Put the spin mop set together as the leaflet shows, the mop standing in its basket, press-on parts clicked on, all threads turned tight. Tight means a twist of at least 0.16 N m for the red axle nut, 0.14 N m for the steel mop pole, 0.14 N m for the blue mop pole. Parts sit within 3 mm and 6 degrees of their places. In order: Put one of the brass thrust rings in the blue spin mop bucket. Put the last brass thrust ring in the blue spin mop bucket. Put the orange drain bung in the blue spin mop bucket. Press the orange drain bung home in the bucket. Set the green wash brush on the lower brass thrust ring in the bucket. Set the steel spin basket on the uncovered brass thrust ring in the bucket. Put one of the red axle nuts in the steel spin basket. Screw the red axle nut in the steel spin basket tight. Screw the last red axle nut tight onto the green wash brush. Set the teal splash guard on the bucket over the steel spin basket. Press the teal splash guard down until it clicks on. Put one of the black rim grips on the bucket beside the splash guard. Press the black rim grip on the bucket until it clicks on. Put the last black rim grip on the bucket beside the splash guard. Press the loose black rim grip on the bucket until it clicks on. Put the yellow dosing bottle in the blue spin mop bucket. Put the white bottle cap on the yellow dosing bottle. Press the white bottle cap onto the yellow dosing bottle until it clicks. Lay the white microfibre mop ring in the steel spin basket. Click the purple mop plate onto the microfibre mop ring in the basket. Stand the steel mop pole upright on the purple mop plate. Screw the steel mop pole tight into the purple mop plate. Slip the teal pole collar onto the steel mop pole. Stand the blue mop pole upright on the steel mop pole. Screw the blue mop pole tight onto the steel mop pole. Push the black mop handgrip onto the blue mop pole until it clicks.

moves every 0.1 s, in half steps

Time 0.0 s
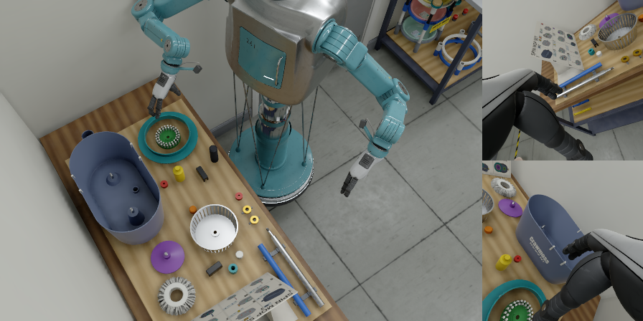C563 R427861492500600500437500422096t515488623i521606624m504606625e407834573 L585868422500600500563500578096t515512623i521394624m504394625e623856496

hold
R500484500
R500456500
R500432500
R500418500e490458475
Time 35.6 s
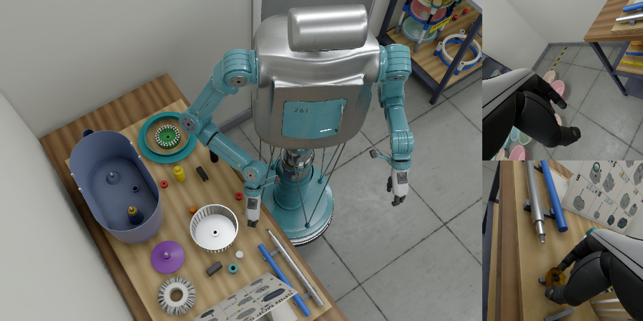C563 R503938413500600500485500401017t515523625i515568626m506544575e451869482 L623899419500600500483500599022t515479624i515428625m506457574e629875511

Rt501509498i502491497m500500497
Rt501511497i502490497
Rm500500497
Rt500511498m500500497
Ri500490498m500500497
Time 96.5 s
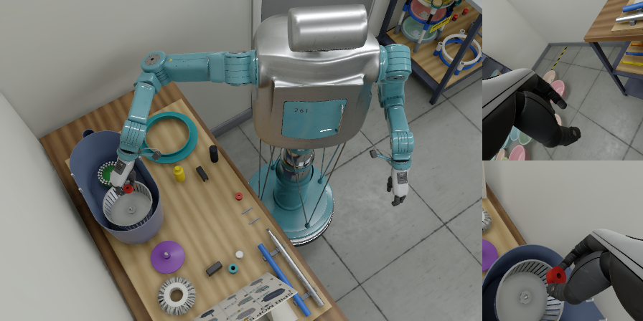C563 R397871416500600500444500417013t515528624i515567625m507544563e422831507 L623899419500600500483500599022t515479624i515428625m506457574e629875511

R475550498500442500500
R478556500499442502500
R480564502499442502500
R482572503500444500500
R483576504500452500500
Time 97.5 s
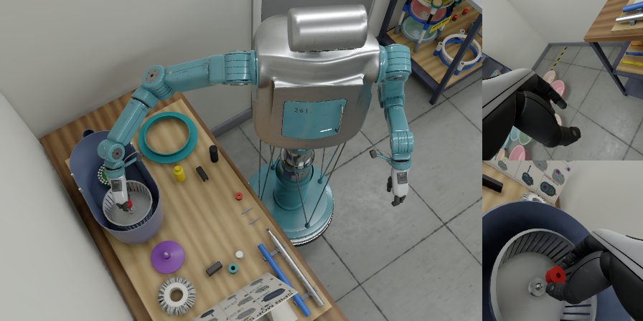C563 R390904416500600499505499400013t516528624i515567625m507545563e423838498 L623899419500600500483500599022t515479624i515428625m506457574e629875510

hold
hold
hold
R501516503502500504500t500512497
R500534504
R501536503503500502500
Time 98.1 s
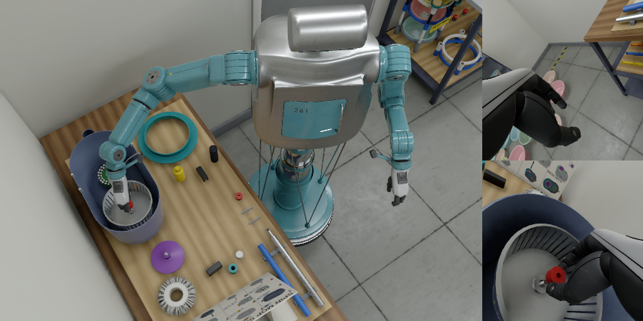C563 R390907417499600500506500400013t516528624i515567625m507545563e424839497 L623899419500600500483500599022t515479624i515428625m506457574e629875510

R499530502
R500528500
R500526500
R500516500
hold
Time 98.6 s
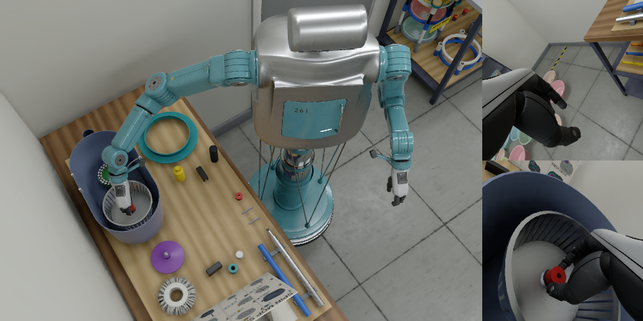C563 R390914417498600501506501400013t515528624i515567625m507545563e426843495 L623899419500600500483500599022t515479624i515428625m506457574e629875510

hold
R499502502502532501500t502513497i502487497
R501504503502562501500e507500538
R503502502499574502500e528534534
R502502501498580499500t502513496
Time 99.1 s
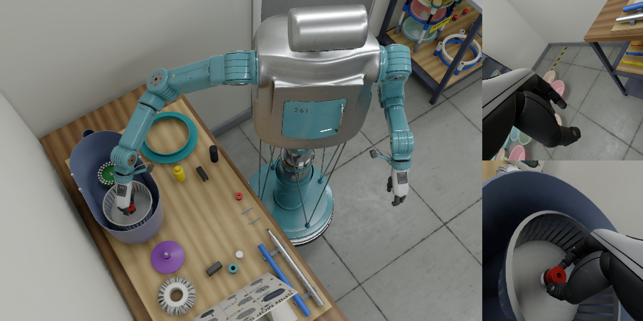C563 R390914417498600503471502404012t515529624i516568626m507545563e428845500 L623899419500600500483500599022t515479624i515428625m506457574e629875510

R500502500498586499500i501486496
R500502500499592502500e558574483
R499502502501602503500
R499502502500610500500
R500502500500614500500
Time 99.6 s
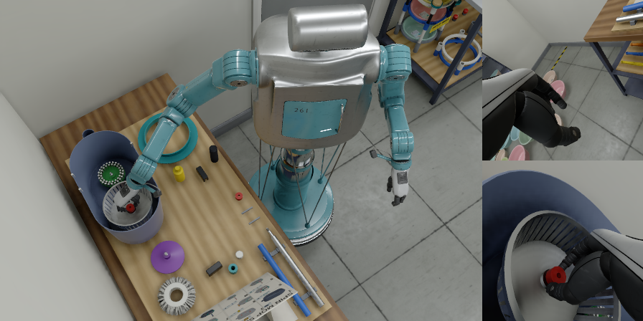C563 R390914417501600502408501461013t516528624i515567625m507545563e442862493 L623899419500600500483500599022t515479624i515428625m506457574e629875511

R500502500502612501500
R500502500502610501500e530512389
R500502500502610501500
R500500500502610501500
R500500500502604501500
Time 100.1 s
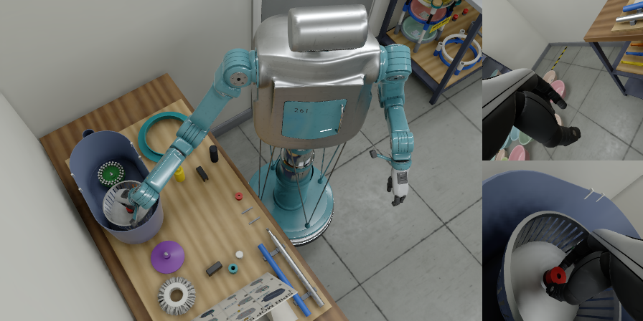C563 R390914417502600501419501559013t516527624i515566625m507545563e450864463 L623899419500600500483500599022t515479624i515428625m506457574e629875511

R498502499500592500500
R498502499500582500500t502513497i502490498
R500500500500550500500t501505499i500496499
R502500501502512501500t501500500i500501500
R499500502501470503500t501498500
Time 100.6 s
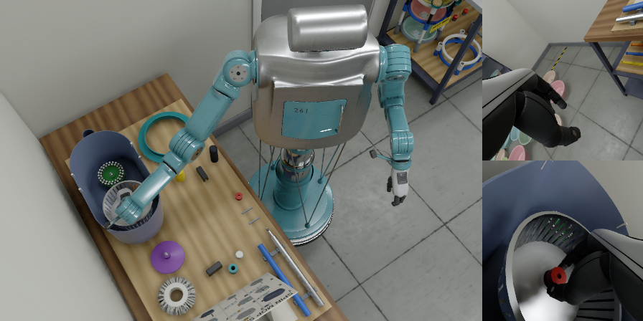C563 R390914416502600500463501593014t515527624i515568625m507545563e448851445 L623899419500600500483500599022t515479624i515428625m506457574e629875510

R499500502499436502500t501498500i500501500
R501500503499416502500i500501500e512568597
R499500502499406502500t499499500
R499500502499400502500
R499500502499398502500
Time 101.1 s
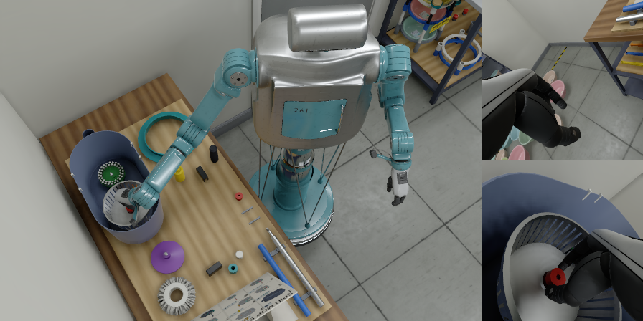C563 R390914417500600500409500543018t516524624i515569625m507545563e450866470 L623899419500600500483500599022t515479624i515428625m506457574e629875510

R500500500500396500500
R498500499500396500500e464482605
R497500498498398499500
R498500499499398497500m500499503
R498498499498400499500m500499506
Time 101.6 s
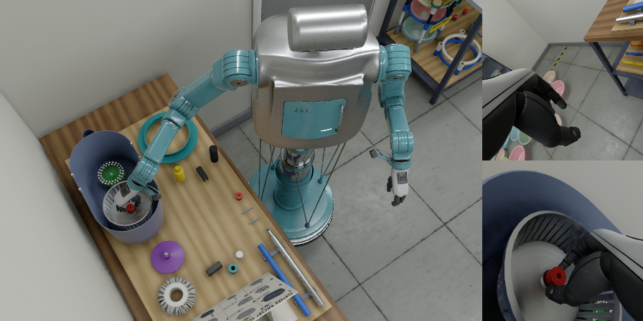C563 R390914417500600501413501451018t515524624i515569625m507545563e441861495 L623899419500600500483500599022t515479624i515428625m506457574e629875511

R498498499498402499500
R498500499498408499500t500499500i501500500m500500506
R498498499498418499500m500499503
R496498500498426499500m500500502
R494498498499428497500t500505500i500495500m499500504
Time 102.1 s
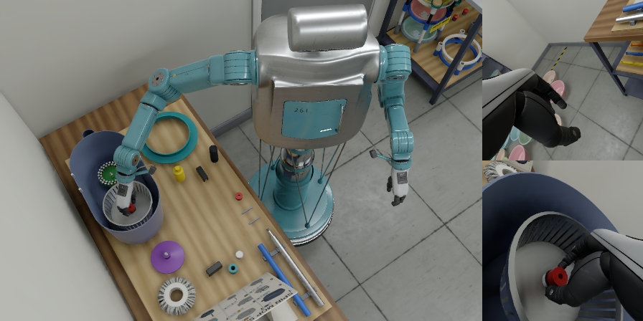C563 R391914417500600501475501403018t515523624i515570625m507544571e427843500 L623899419500600500483500599022t515479624i515428625m506457574e629875511

R494498498500424500500t500505500i500499500
R498498499498424499500
R501498498498446499500t500501500i500497500
Rt500505499i500492499m500500499
Rt500510497i501487497m500500497
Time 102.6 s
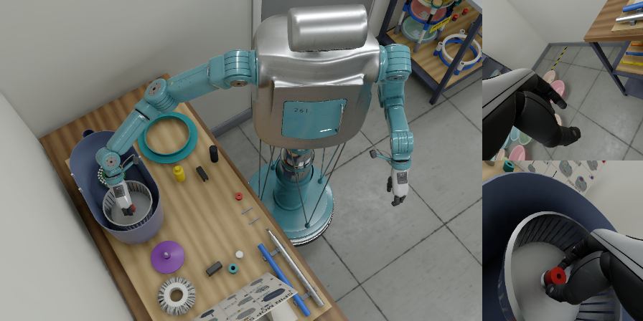C563 R390914417500600500526500403014t515526625i515568626m506544574e426844489 L623899419500600500483500599022t515479624i515428625m506457574e629875511

Rt501513496i502487496
Rt501512497m500500497
R500498500500524500500t501513497i502487497m500500497
R499498502500556500500m500500497
R499500502500572500500m500500497e503494559
